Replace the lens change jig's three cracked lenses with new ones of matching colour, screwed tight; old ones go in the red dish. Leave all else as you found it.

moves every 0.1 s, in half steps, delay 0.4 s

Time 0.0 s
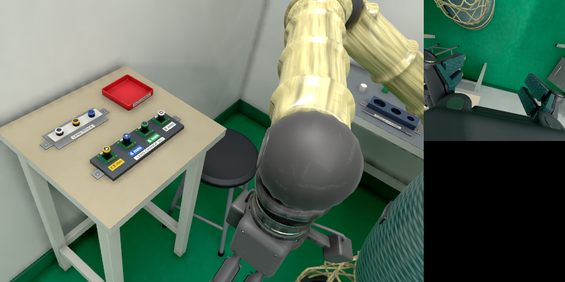C546 R534610296500600500440500420112e572563409

hold
B505500500
B518500500
B534500500
B545500500
B548500500
B545500500
B534500500
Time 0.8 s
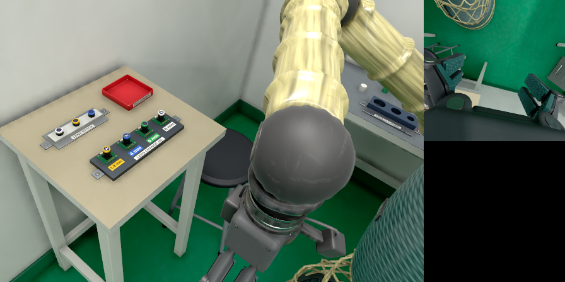C546 R526610303500600501440500420112e566563414

B518500500
hold
hold
hold
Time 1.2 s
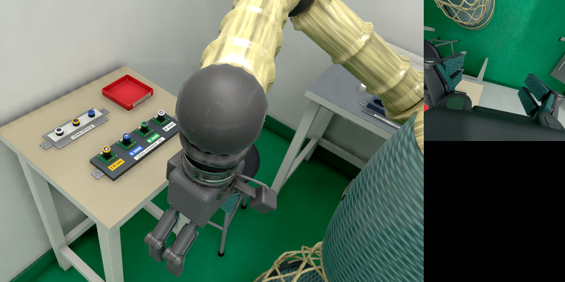C546 R512611312500600500440500420112e552563425

hold
hold
hold
hold
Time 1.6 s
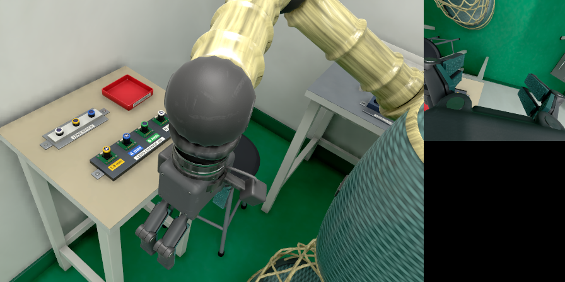C546 R512610313500600501440500420112e550563426

R493504510500516500460
R486508523500536500460
R474516544500562500460
R462522558500582500460
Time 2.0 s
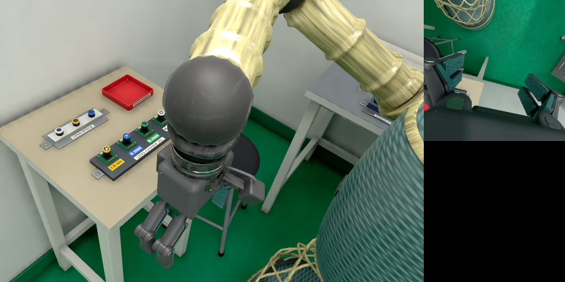C546 R512610313500600500440500420112e551563426

R454526573500592500473
R449528581500594500500
R447530583500594500500
R447532583500594500500
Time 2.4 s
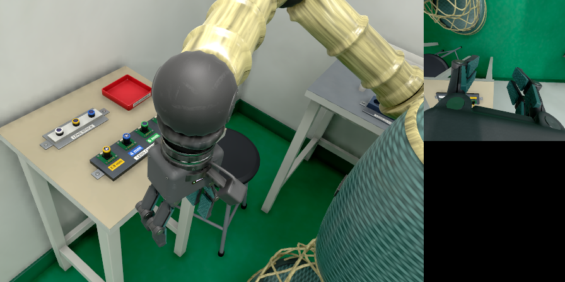C546 R506614321500600501412500453056e554560431

R447532583501594501500
R447530583501594501500
R447530583500594503500
R449530581500594503500
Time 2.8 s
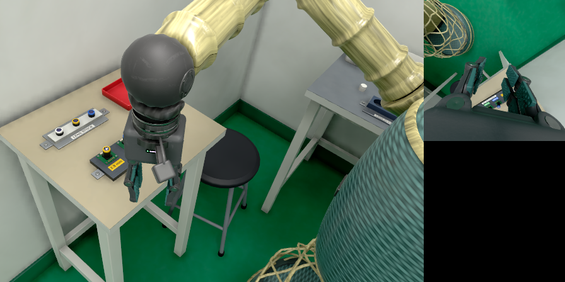C546 R495621339501600500403501522045e559557440

R447530583500594500500
R447532583500594500500
R447532583501592501500
R449528581501592501500
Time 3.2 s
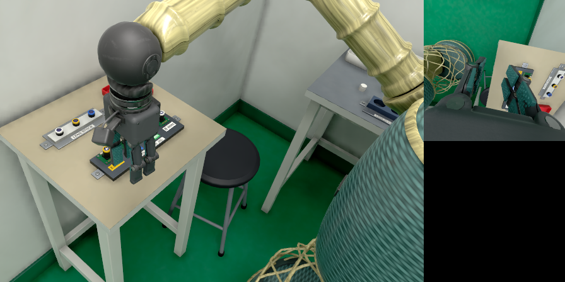C546 R484628358500600500441500581045e564554445

R454526573500592500500
R458524563501588501500
R471518544501570501500
R483510526501548501500
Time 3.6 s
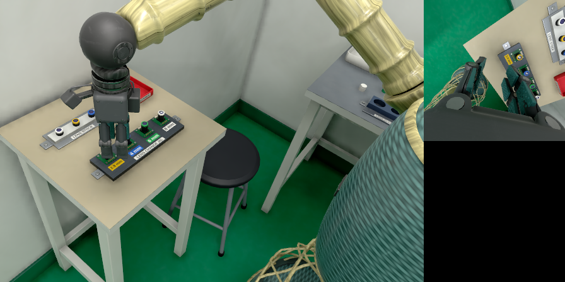C546 R473634376500600500508500600045e566553447

R493504513501524501500
R497500503
R501498499500500500500
R501498499
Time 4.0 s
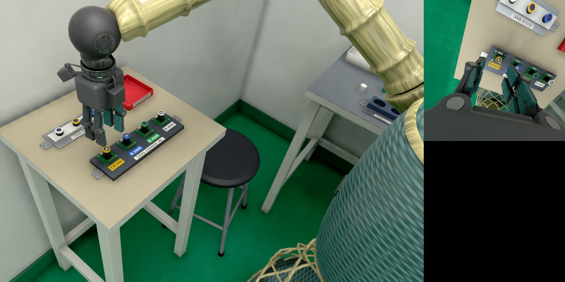C546 R466639386500600500558500582045e566552446

R500502500500502500487
R500508500500516500500
R501516501500534500500e501488484
R500530503500558500500e500484477
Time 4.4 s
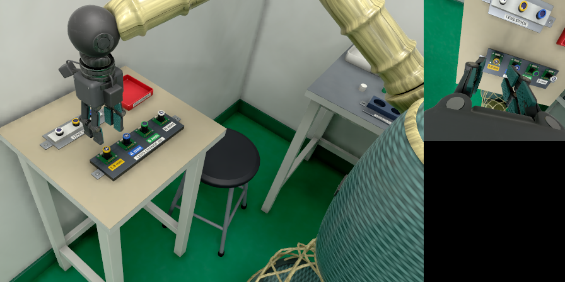C546 R466639387500600500560500580045e566552446

R500544506500578500500e497484472
R500552506500588500500
R500552506500590500500
R501542501500590500500
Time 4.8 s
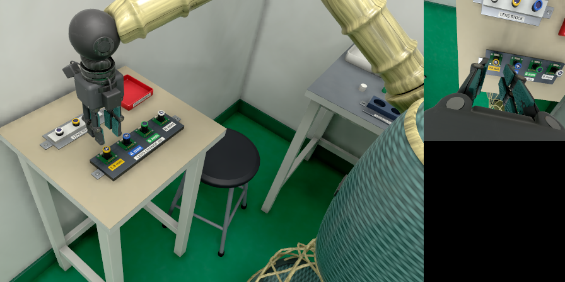C546 R466642387500600500579500562032e566550443

R501530501500586500500
R501520501501566501500e497496486
R500514500501546501500e496508504
R500508500500524500500e497506503
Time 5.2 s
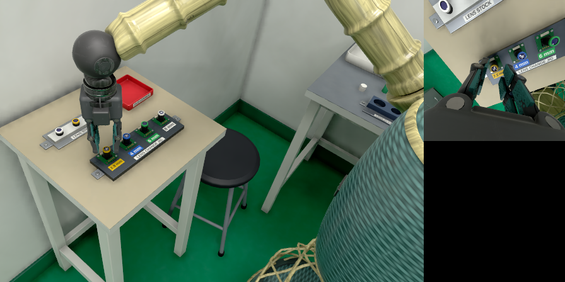C546 R466653388500600500600500499032e564547436

R500502500
hold
hold
hold
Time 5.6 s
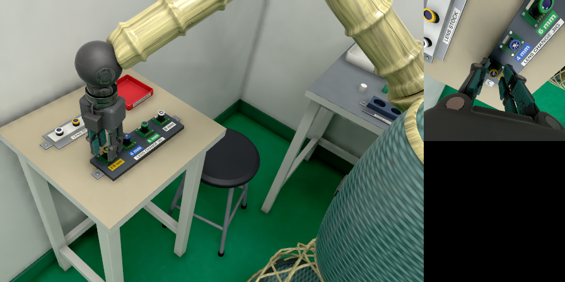C546 R466657389500600500593500463032e564547434

hold
R500500500500500500476
hold
hold
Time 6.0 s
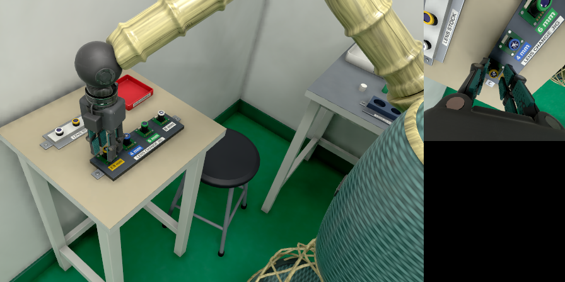C546 R466657389500600500593500463032e564547434

R501500499
R501500499500484500500
R501500499500456500500
R501498499500428500500
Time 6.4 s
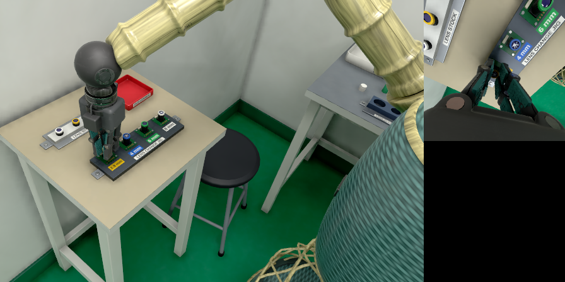C546 R466657389500600500593500463014e564547434

R501498499500406500500
R501498499500394500500
R501498499499390499500
R501498499499390499500
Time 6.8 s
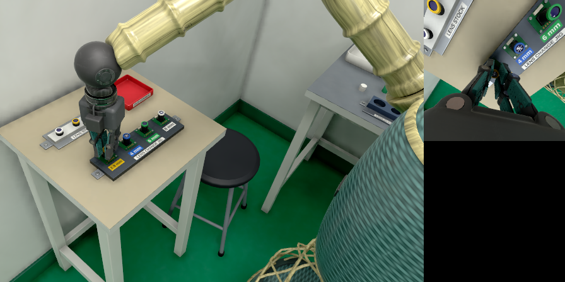C546 R466657389500600501600500492013e563550438

R501498499500390500500e495540537
R501498499500392500500
R501498499499392499500
R501498499499392499500
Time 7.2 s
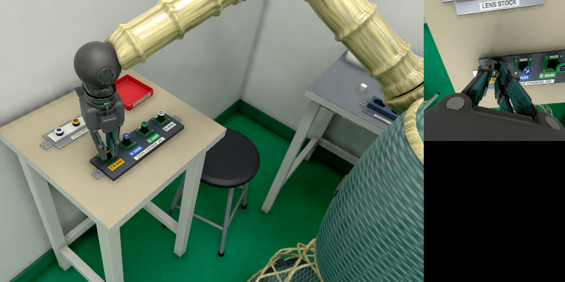C546 R466657389500600501574500567013e562560448

R501498499500390500500
R501498499500392500500
R501498499500394500500
R501498499500396500500
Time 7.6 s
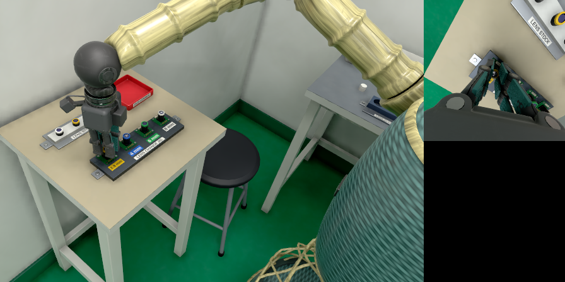C546 R466657389500600500502500600013e561569455

R501498499500396500500
R501498499500396500500
R501498499500396500500
R501498499500396500500
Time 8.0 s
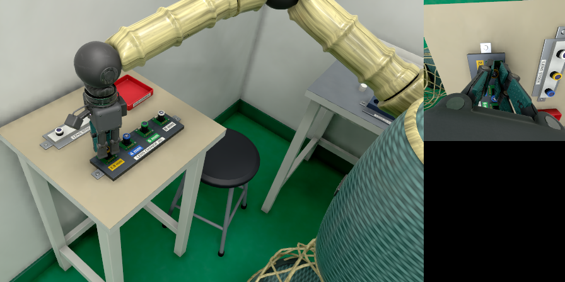C546 R466657389500600501429500571013e560577459

R501498499500396500500
R501498499500396500500
R501498499500396500500
R501498499500396500500
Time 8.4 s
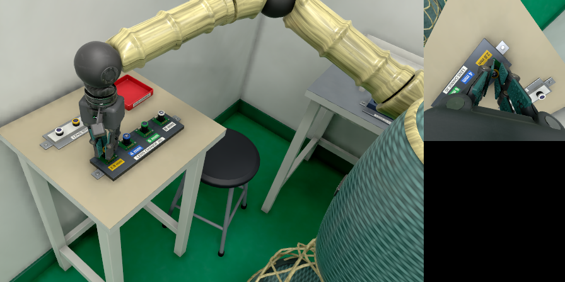C546 R466657389500600500400500500013e559583462

R501498499500396500500
R501498499500396500500
R501498499500396500500
R501498499500398500500
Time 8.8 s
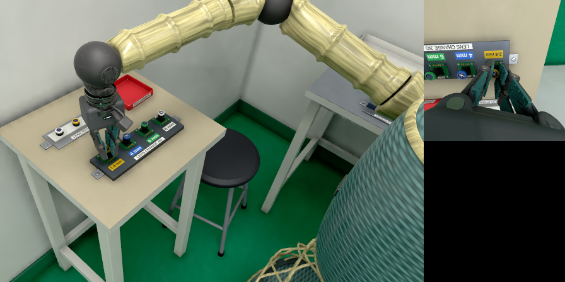C546 R466657389500600500429500430013e558589464

R501498499500408500500
R501498499500422500500
R501498499499452501500
R501498499499482501500
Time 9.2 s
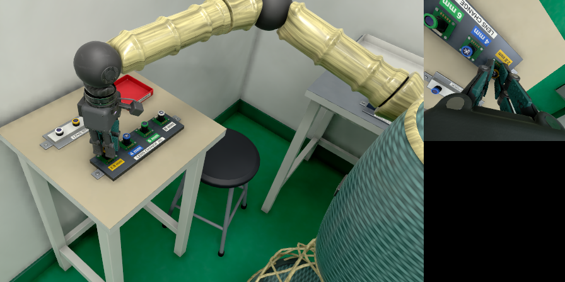C546 R466657389500600501499501400013e558594465

R501498499500496500500
hold
R501498499500502500511
R501498499499524501500
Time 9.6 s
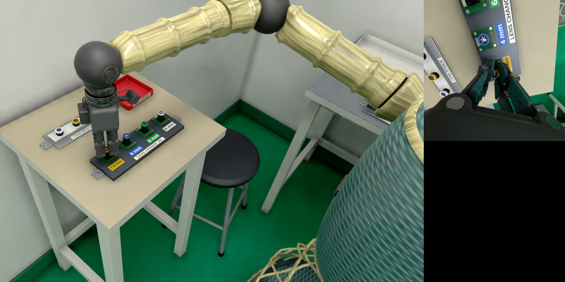C546 R466657389500600500536500407013e558596465

R500498500499552501500
R499500501500578500500
R500500500499596499500
R501500499499604499500
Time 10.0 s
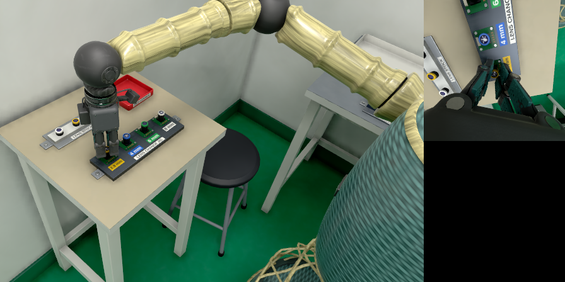C546 R466657388500600500530501405025e558595465

R500500500500604500500
R500500500500606500500
R500498500500606500500
R500498500500604500500
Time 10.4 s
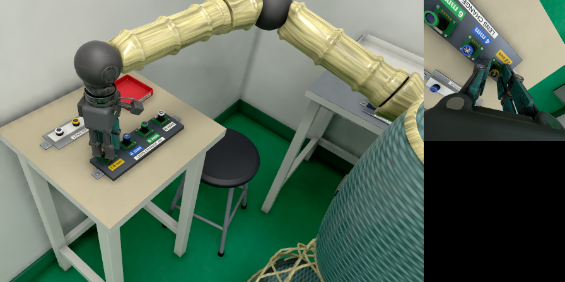C546 R466657389500600500464500407025e558591464

R500500500500604500500
R500500500500606500500
R500500500500606500500
R500498500500604500500
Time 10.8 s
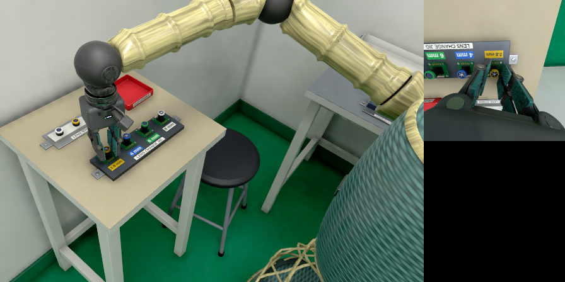C546 R466657389500600500408500460025e559586463

R501498499500604500500
R500498500500604500500
R500500500499606501500
R500500500499606501500
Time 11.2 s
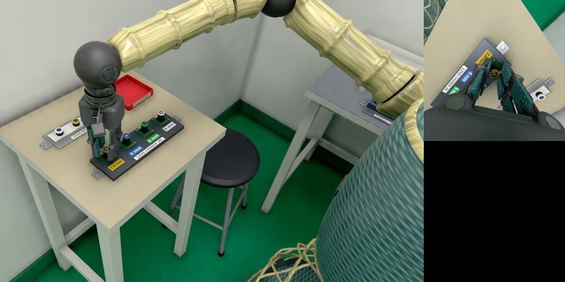C546 R465657389500600501407500537025e559580460

R501498499500604500500
R501498499500604500500
R500500500500606500500
R500500503500606500500
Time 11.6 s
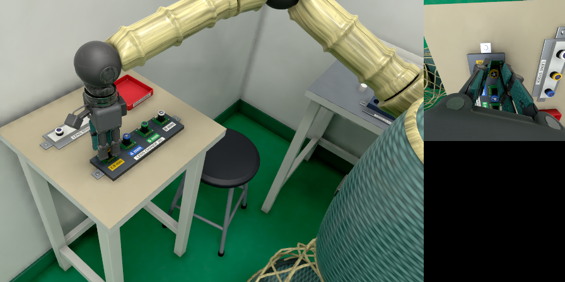C546 R466657389500600500471500596025e560573457

R500500500500604500500
R500498497500604500500
R501498499500604500500e507456462
R500498500500606500500
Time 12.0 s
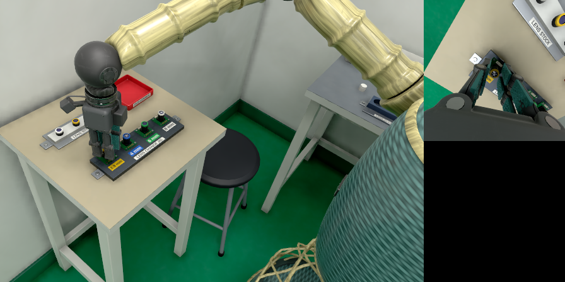C546 R466657389500600500539500592025e561565453

R500500500500604500500
R500500500500592500500
R500500500500574500485
R500498500500524500500
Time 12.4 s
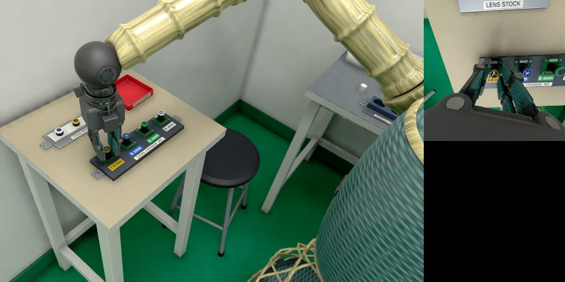C546 R466657388500600500593500537025e562556445

R500498500500466500500
R501500501500426500500
R501500501500404500500
R500500500500396500495
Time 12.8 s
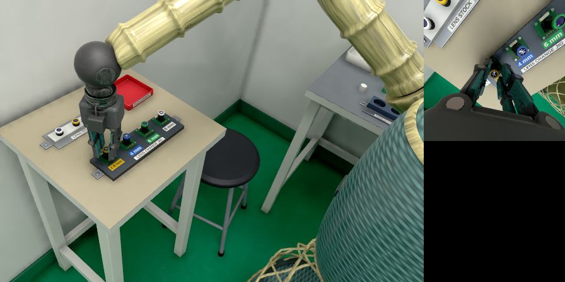C546 R466657388500600500599500489015e563551439

R500500500500396500500e496536535
R500500500500396500500
R500500500500394500500
R500500500499394499500
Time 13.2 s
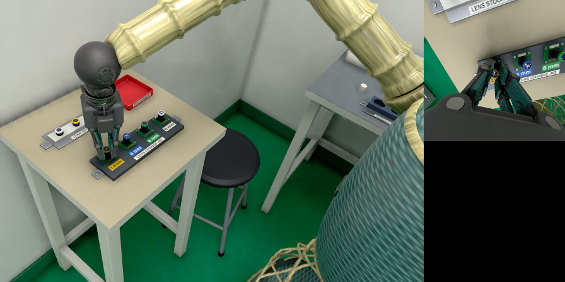C546 R466657389500600501585499552014e562559447

R500498500499396499500
R500498500500396500500
R500498500499396501500
R500498500499394501500
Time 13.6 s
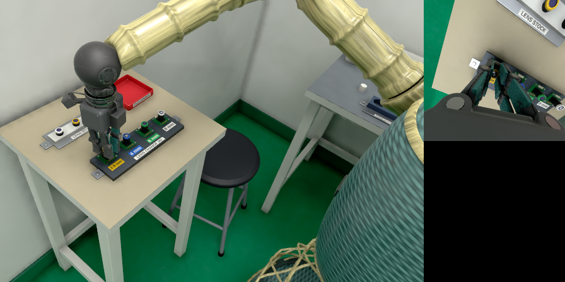C546 R466657389500600501523499597014e561567454

R500498500500396500500
R500498500500394500500
R500498500500394500500
R500498500500394500500
